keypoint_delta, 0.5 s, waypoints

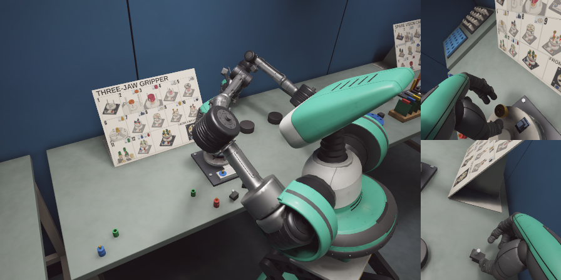R 107 763 1261, 4 98 -20, -98 0 -18, 17, tips 15 24 125, 15 69 125, 6 44 74, -10 40 66, -22 39 59. L 10 673 928, 0 100 1, 94 0 33, 35, tips 16 -21 124, 24 -72 125, 6 -72 125, -10 -40 66, -22 -39 59. Base. Camera 840, 1 62 78, 100 -2 0

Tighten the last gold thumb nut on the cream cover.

R500500500t500501500i499500500m500500500r500500500l501499500 L497505499491500504506499493t500499500i500500500m500501500r500500500l500500500 B500500500
